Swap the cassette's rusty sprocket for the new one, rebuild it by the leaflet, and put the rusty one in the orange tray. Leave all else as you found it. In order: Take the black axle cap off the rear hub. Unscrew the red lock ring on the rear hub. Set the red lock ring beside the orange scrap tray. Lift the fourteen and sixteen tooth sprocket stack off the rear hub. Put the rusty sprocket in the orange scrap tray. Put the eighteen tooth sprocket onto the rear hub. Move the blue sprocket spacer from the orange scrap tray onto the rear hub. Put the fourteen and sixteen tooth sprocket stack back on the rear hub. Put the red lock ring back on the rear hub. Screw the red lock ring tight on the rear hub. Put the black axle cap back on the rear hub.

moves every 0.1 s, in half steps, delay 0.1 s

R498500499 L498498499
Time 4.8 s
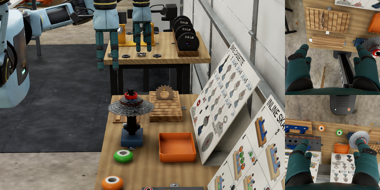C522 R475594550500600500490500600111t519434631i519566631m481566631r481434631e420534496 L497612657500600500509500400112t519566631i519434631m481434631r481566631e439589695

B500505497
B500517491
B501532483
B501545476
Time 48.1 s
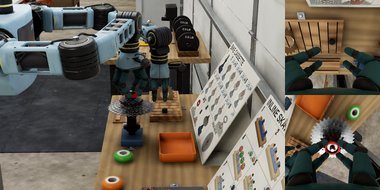C522 R488636599500600500427500432020t519482631i519518630m481516630r481484630e458587529 L512658642500600500499500400051t518533617i519466617m481467617r481533617e459595698

R499496502502338501500
R499496502502338501500
R499496502502338499500
R499496502501338498500
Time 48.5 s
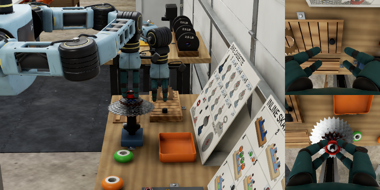C522 R488636599499600500508500400020t519482630i519518630m481517630r481484630e458588530 L512658642500600500499500400051t518533617i519466617m481467617r481533617e460595698

R499496502501340498500i500486495
R499496504500340500500
R499496504500338500500
R499496504500338500500
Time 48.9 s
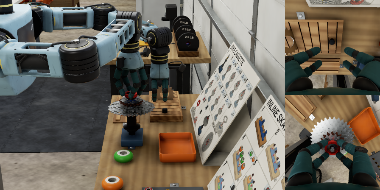C522 R488636599500600500583500444020t519482631i519518630m481516630r481483630e458589529 L512658642500600500499500400051t518533617i519466617m481467617r481533617e460595698

R499496504500338500500e500498500
R497496503500338500500
R497496503500338500500
R497496503500346500500
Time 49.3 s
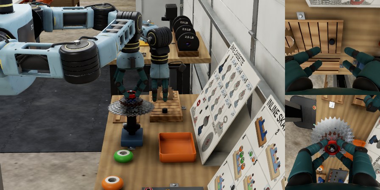C522 R488636599500600500596500529020t519482631i519518630m481516630r481483630e458589529 L512658642500600500499500400051t518533617i519466617m481467617r481533617e459595698

R497496503499388502500
hold
R495496503500476500500
hold
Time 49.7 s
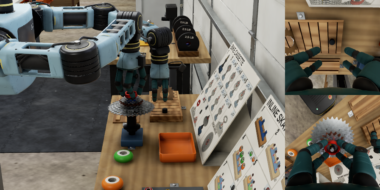C522 R488636599500600500555500584020t519482631i519518630m481516630r481483630e458590530 L512658642500600500499500400051t518533617i519466617m481467617r481533617e459595698

hold
hold
R495496503500502500500t500504499i500493498m500494498r500505499
R495496503500504500500t500499500i500499500m500499500r500499500
R495496503500506500500t500498500i500502500m500502500r500498500
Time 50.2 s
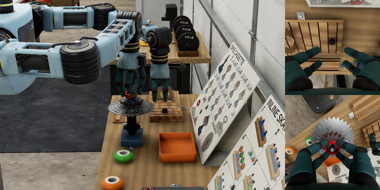C522 R488636599500600500552500585020t519481631i519518630m481516630r481483630e458590529 L512658642500600500499500400051t518533617i519466617m481467617r481533617e459595698

R496496501500516500500t500496500i500504500m500504500r500496500
R496498501500554500500t500495500i500507500m500508500r500494500
R496500501500600500500t500494500i500507500m500509500r500494500
R498500501500636500500t500497500i500505500m500507500r500494500
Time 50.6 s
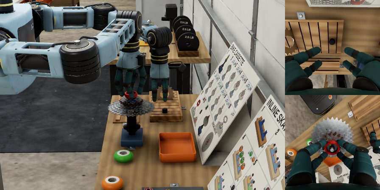C522 R488635599500600500560500580028t519477631i519521631m481520630r481478631e458590530 L512658642500600500499500400051t518533617i519466617m481467617r481533617e459595698

R498500499500652500500i500502500m500503500r500497500
R499500498500656500500r500499500
R499500498500658500500e499494498
R498500499500658500500
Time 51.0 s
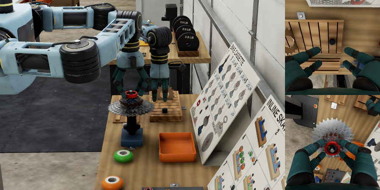C522 R488635600500600500599500515036t519474631i519526631m481526630r481473631e458590530 L512658642500600500499500400051t518533617i519466617m481467617r481533617e459595698

R498500499500658500500
R498498501501658498500
R498500499501658498500
R498500499501658498500
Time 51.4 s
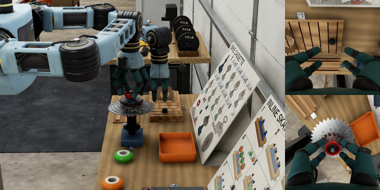C522 R488635599499600500581500442036t519474631i519526631m481526630r481474631e458589530 L512658642500600500499500400051t518533617i519466617m481467617r481533617e459595698

R498500499500658500500
R496500499500658500500
R496500499500658500500e501490504
R496500499500658500500
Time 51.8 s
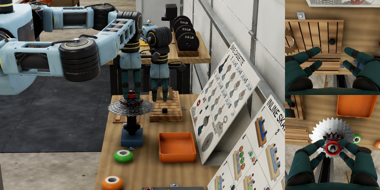C522 R488636599500600500496500400036t519474631i519526631m481526630r481474631e458588529 L512658642500600500499500400051t518533617i519466617m481467617r481533617e459595698

R498498499500658500500
R498498501500658500500
R498500501500658500500
R498500501500658500500
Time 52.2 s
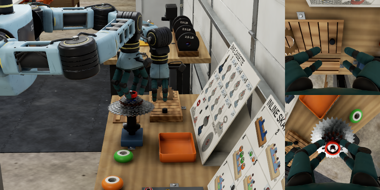C522 R488636599500600500421500439036t519474631i519526631m481526630r481474631e458587529 L512658642500600500499500400051t518533617i519466617m481467617r481533617e459596698

R498500499500652500500t500506500i500495500m500495500r500505500
R498498499500616500500t500501500i500499500m500499500r500501500
R498498499500574500500t500504499i500493499m500494499r500507499
Rt500505500i500496500m500496500r500504500
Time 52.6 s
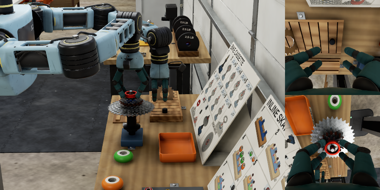C522 R488636599500600500402500517030t519477631i519524631m481524630r481476631e458586529 L512658642500600500499500400051t518533617i519466617m481467617r481533617e459596698

Rt500504500
Rt500501501i500497501m500497501r500503501
Rt500498500i500501500m500497501r500504500
Rm500497500r500504500
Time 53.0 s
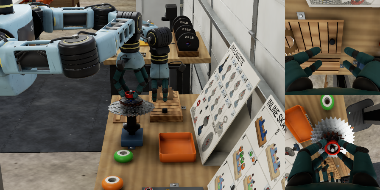C522 R488636599500600500405500532025t519479631i519521631m481520631r481480631e458586529 L512658642500600500499500400051t518533617i519466617m481467617r481533617e459596698

Rt499503499i500497499r500502499
Rt500507499i500491498m500494498r500507498
hold
R496500499t500506498i500490497m500493497r500508497
Rt500506498i500490497m500492497r500509497
Ri500490497
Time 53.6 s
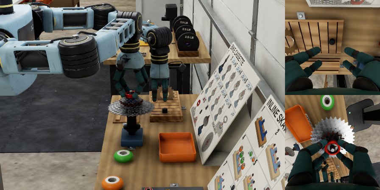C522 R488636599500600500405500532022t519481631i519519631m481517630r481483630e458586529 L512658642500600500499500400051t518533617i519466617m481467617r481533617e459596698

R498500499
Ri500490497
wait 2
R498500499500450500500t499506498i500489496m500492497r500510496
R498500499500400500500
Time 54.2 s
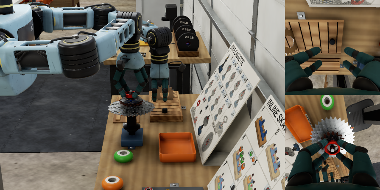C522 R488636599500600500405500531021t519481631i519519631m481517630r481483630e458586529 L512658642500600500499500400051t518533617i519466617m481467617r481533617e459596698

R498500499500360500500t499507498i500488496
R498500499500344500500i500487496m500490497r500511496
R498500499500340500500t500508498i500486495m500489496r500512496
R498500499500338500500
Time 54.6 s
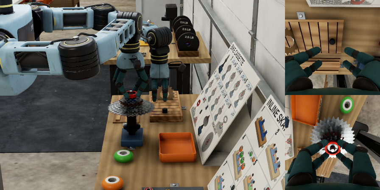C522 R488636599500600500404500470020t519482630i519519631m481517630r481483630e458587529 L512658642500600500499500400051t518533617i519466617m481467617r481533617e459596698

R498500499500338500500e500500500
R498500499500338500500
R498500499501338498500
R500500500502338501500
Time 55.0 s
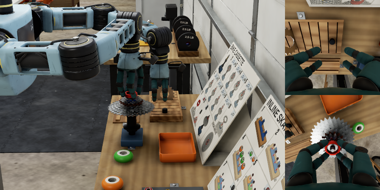C522 R488636599500600500474499403020t519483630i519519631m481517630r481484630e458588530 L512658642500600500499500400051t518533617i519466617m481467617r481533617e459596698

R500500500502340501500
R500500500500340500500
R499498502500338500500
R499498502500338500500
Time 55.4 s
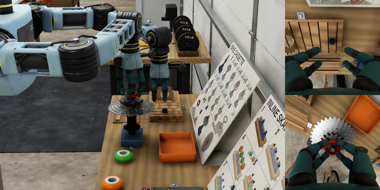C522 R488636599500600500550500413020t519483630i519519630m481517630r481484630e458589529 L512658642500600500499500400051t518533617i519466617m481467617r481533617e460596698

R499496502500338500500
R499496502502338501500
R499496502502338501500
R499494504500338500500
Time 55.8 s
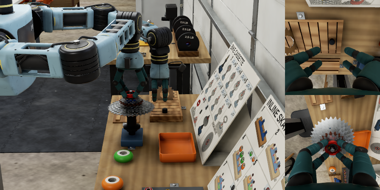C522 R488636599500600500599500485020t519483631i519518630m481516630r481483630e458589529 L512658642500600500499500400051t518533617i519466617m481467617r481533617e460596698

R497494503500338500500
R497494503500348500500e500496500
R498496501500388500500
hold
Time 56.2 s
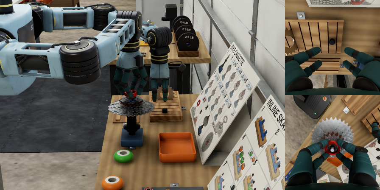C522 R488635599500600500567500574019t519482631i519518630m481516630r481483630e458590530 L512658642500600500499500400051t518533617i519466617m481467617r481533617e459595698

hold
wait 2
R498500501500500500500
R498494501
R498484499
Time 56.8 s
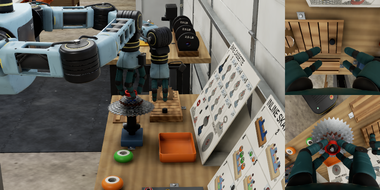C522 R488635599500600500553500585019t519482631i519518630m481516630r481483630e458589530 L512658642500600500499500400051t518533617i519466617m481467617r481533617e459595698

R499472496
R501462490500504500500
R505462474500512500500 L497494497
R509474451500526500500 L492486490
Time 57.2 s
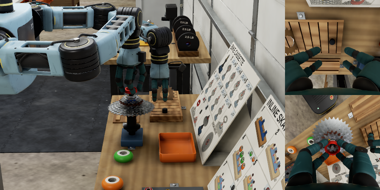C522 R488632599500600500553500585019t519482631i519518630m481516630r481483630e458588529 L512658642500600500499500400051t518533617i519466617m481467617r481533617e459595698

R517490424500540500500 L485470477
R526506397500552500500 L476450460
R530526384500562500500 L466430441
R530548384500566500500 L457414424
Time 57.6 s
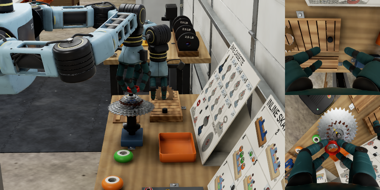C522 R491629589500600500568500574019t519482631i519518630m481516630r481483630e455587522 L510654639500600500499500400051t518533617i519466617m481467617r481533617e460593697

R528570390498568499500t499508497i501486495m501490497 L449408413
R527584395498568499500 L445406406
R525592403498568499500 L442414401
R523596409498568499500 L438428394
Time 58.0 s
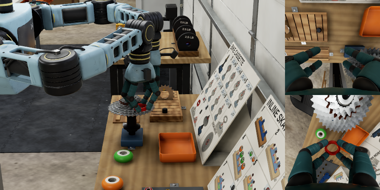C522 R496638571500600500590500544019t519483630i519518630m481516630r481484630e448592512 L503640626500600500499500400051t518533617i519466617m481467617r481533617e462588691

R522600413498566499500 L435448391
R520602418498566499500 L434470393
R518598428500560500500 L442494407
R514586440499550498500 L457518430
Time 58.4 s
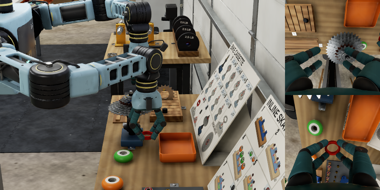C522 R500654556499600500600501508019t519483630i519518630m481517630r481484630e443597506 L494631609500600500499500400051t518533617i519466617m481467617r481533617e463583679

R510570457499536498500 L472532457
R505552474499522498500 L484538481
R501540488501512498500 L493530496
R501534496 L496520501
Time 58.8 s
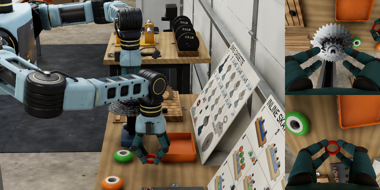C522 R503667548499600500599501484019t519483630i519518630m481517630r481484630e440602505 L488634599500600501499501400051t518533617i519466617m481467617r481533617e464584672

R498530499
R498528501 L498502501
R498522501
hold
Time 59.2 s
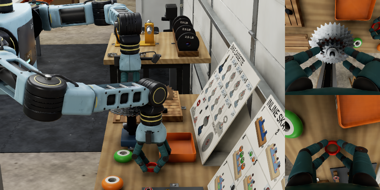C522 R503673547500600500598500482019t519483630i519518630m481517630r481484630e440604505 L488637599500600500499500400051t518533617i519466617m481467617r481533617e464585672

Rt499504499i501493498m501495498r501506498
Rt500501500i500501500m500501500r500501500
Rt500498500i500502500m500502500r500498500
Rt500496500i500504500m500504500r500496500
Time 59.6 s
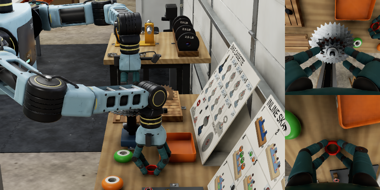C522 R503674547500600500598500482020t519482631i519519631m481517630r481483630e440604505 L488637599500600500499500400051t518533617i519466617m481467617r481533617e464585672

Rt500491500i500507500m500508500r500490500
Rt499490500i500509500m500510500r500489500
Rt499491501i500509501m500510501r500489501
Rt499493501i500508501m500508501r500491501
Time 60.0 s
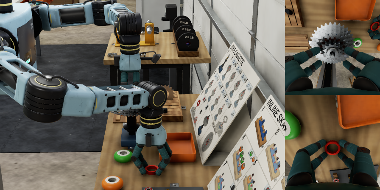C522 R503674547500600500598500482032t519475630i519524630m481523630r481477630e440604505 L488637599500600500499500400051t518533617i519466617m481467617r481533617e464585672

Rm500506501
Rt500501500i500498500m500499500r500501500
R498500501t500506499i500490499m500491499r500510499
Rt500511498i500484497m500485497r500516497
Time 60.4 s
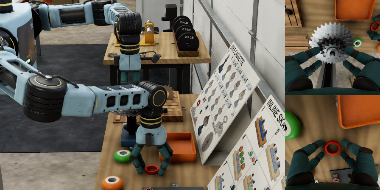C522 R503674547500600500598500482043t518470631i519530631m481529631r481470631e440604505 L488637599500600500499500400051t518533617i519466617m481467617r481533617e464585672

R498496501t500510498i500484496m500484496r500516496
R498486501t500497501i500504501m500504501r500496501
R498466501i500510502r500490502
R498446501t500493501i500511502m500512502r500489502
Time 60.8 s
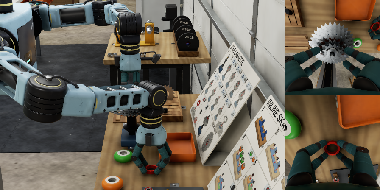C522 R503673547500600500598500482027t518477630i519521630m481520630r481479630e440604505 L488637599500600500499500400051t518533617i519466617m481467617r481533617e464585672

R498440501t500497500i500506501m500506501r500494501
R497448503i500501500m500502500r500499500
R497464503t500501500
hold
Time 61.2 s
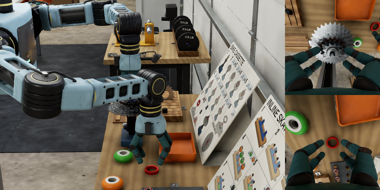C522 R503666547500600500598500482040t518472631i519528631m481528631r481472631e440601504 L488637599500600500499500400051t518533617i519466617m481467617r481533617e464585672

R499490502
hold
hold
hold
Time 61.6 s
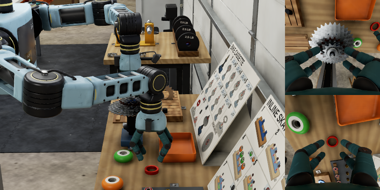C522 R503663547500600500598500482038t518473631i519528631m481527631r481472631e440601504 L488637599500600500499500400051t518533617i519466617m481467617r481533617e464585672

hold
hold
R497498503
hold
R499498504
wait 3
Rt500499500
Rt500494502i500505502m500505502r500495502
Rt500483503i500518503m500515503r500485503
Rt500472502i500526502m500529502r500469502
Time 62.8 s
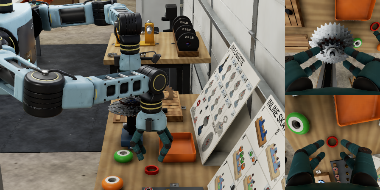C522 R503663547500600500598500482040t518472631i519528631m481528631r481472631e440601504 L488637599500600500499500400051t518533617i519466617m481467617r481533617e464585672

Rt500467499i500533499m500530500r500468499
Ri500525497m500523498r500477498
Rt500487497i500516497m500516497r500485497
hold
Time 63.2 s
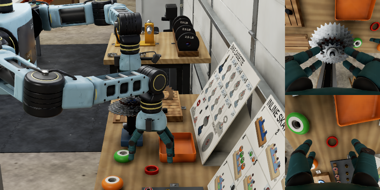C522 R503663547500600500598500482104t518438633i519559633m481557633r481441633e440601504 L488637599500600500499500400051t518533617i519466617m481467617r481533617e464585672

hold
L498508501
L498518501
L497528503
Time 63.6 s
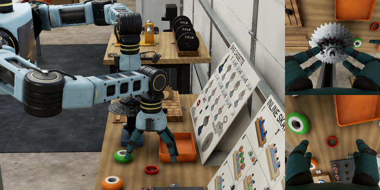C522 R503663547500600500598500482111t518434631i519566631m481565631r481434631e440601504 L488637599500600500499500400051t518533617i519466617m481467617r481533617e464586672

L497532503
L497530503
L498524501
L498514501
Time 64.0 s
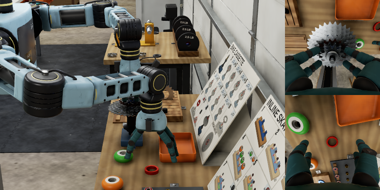C522 R503663547500600500598500482111t518434631i519566631m481566631r481434631e440601504 L488642599500600500499500400051t518533617i519466617m481467617r481533617e464588672

hold
hold
Lt500494495i500506495m500506495r500494495
hold
Lm500501500r500497498
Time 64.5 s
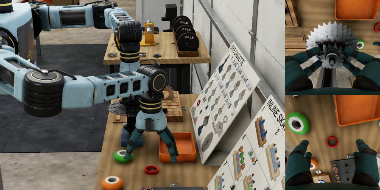C522 R503663547500600500598500482111t518434631i519566631m481566631r481434631e440601504 L488643599500600500499500400049t518533616i519467616m481467616r481533616e464588672

Lt500499501i500502500m500503500r500498500
Lt500497500i500506499m500506498r500494499
Lt500496500i500508499m500509498r500493499
Li500508498r500492498
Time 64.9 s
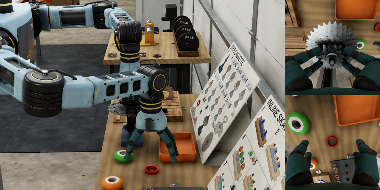C522 R503663547500600500598500482111t518434631i519566631m481566631r481434631e440601504 L488643599500600500499500400046t519531615i519468615m481469615r481531615e464588672

R498498501 Lm500508498
Rt500506500i500494500m500494500r500506500
Rt500512500i500488500m500488500r500512500 L497500503
Rt500512500 L497494503
Rt500512500i500489500m500489500r500510500 L499488504
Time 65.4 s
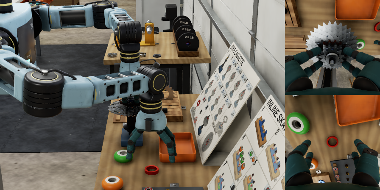C522 R503663547500600500598500482100t518442631i519558632m481558632r481441632e440601504 L488643599500600500499500400046t519531615i519469615m481469615r481531615e464588672

Rt500512500i500490500m500490500r500510500 L499482502
Rt500512494i500489498m500489498r500510499 L498476501
Rt500512489i500490494m500489494r500510496 L498476501
Rt500506491i500489488m500489488r500510490 L498472501
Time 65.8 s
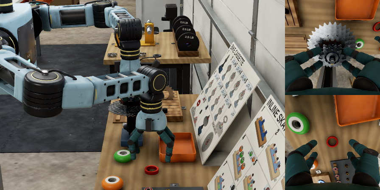C522 R503663547500600500598500482077t518455630i519548631m481548631r481451632e440601504 L488641599500600500499500400046t519531615i519469615m481469615r481531615e464587672

Rt500504493i500494491m500494491r500506493 L497468503
Ri500495492m500496492r500505491 L496464505
Rt500502499i500498501m500498501r500503501 L497466510
Rt500505498i500493500m500493500r500508500 L499472525
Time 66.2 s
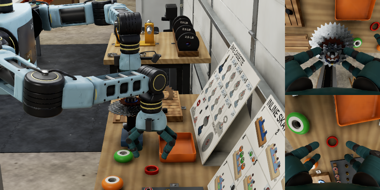C522 R503663547500600500598500482058t518463620i519538621m481538621r481461623e440601504 L488636599500600500499500400046t519531615i519469615m481469615r481531615e464585672

Rt500500499i500500499m500500499r500502497 L501480542
L500490568
Rr500498496 L500498591
L501510604
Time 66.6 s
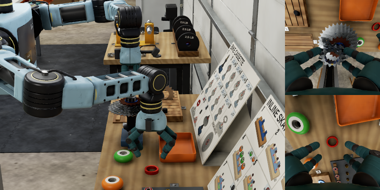C522 R503663547500600501598500482056t518464619i519536620m481536620r481464620e440601504 L488633606500600500499500400046t519531615i519469615m481469615r481531615e464584677

L502520606
Ri500500499 L501530596
L501534581
L500534568
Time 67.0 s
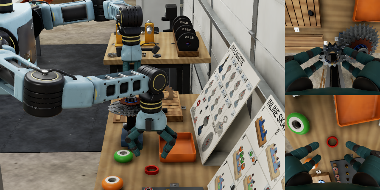C522 R503663547500600500598500482057t518463619i519537620m481537620r481463620e440601504 L489636622500600499499499400046t519531615i519469615m481469615r481531615e461586692

L501534558
L500534552
L500536546
L499536541
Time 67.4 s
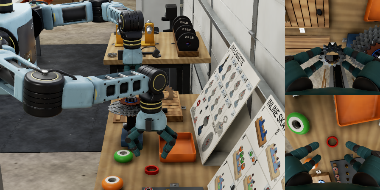C522 R503663547500600500598500482057t518463619i519537619m481537620r481463619e440601504 L489642631500600500499500400046t519531615i519469615m481469615r481531615e458589701

L498536537
L499534533
L498534529
L499534527
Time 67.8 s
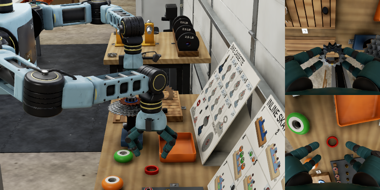C522 R503663547500600500598500482057t518463619i519537619m481537620r481463619e440601504 L489648637500600500499500400046t519531615i519469615m481469615r481531615e456591706

R498498501500502500500 L498534522
R496492507500506500500 L498534522
R493480517500514500500e507490504 L499536520
R489462534498530499500e512480508 L499534518
